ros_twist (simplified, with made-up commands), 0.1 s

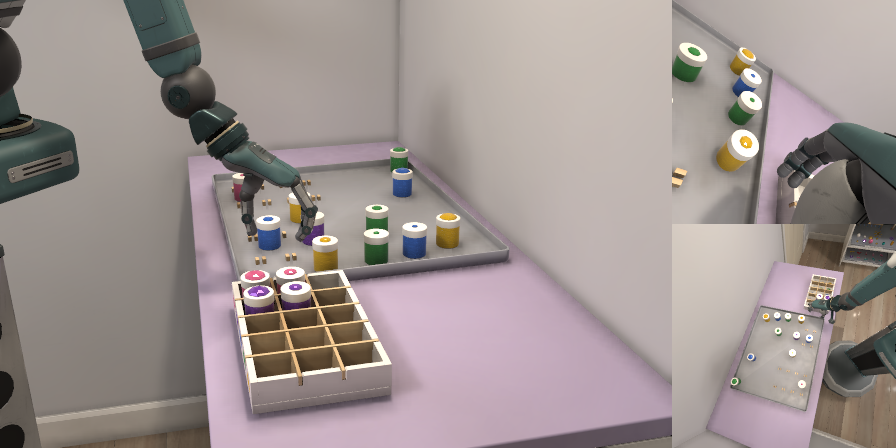R 229 -400 94, 0 0 -100, 36 -93 0, 61, tips 15 9 124, 21 85 125, 4 85 125. Base. Camera -596 -1022 504, 79 49 -37, 52 -85 -2

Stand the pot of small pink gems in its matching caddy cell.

twist: {linear: {x: 0.160, y: 0.161, z: 0.008}, angular: {x: 0.01, y: 0.00, z: 0.56}}
gripper: {position: 0.061}
thumb: {thumb_x: 0.000, thumb_y: 0.000, thumb_z: 0.000}
index: {index_x: 0.000, index_y: 0.000, index_z: 0.000}
middle: {middle_x: 0.000, middle_y: 0.000, middle_z: 0.000}
cmd_vel: {linear: {x: 0.000, y: 0.000}, angular: {z: 0.00}}
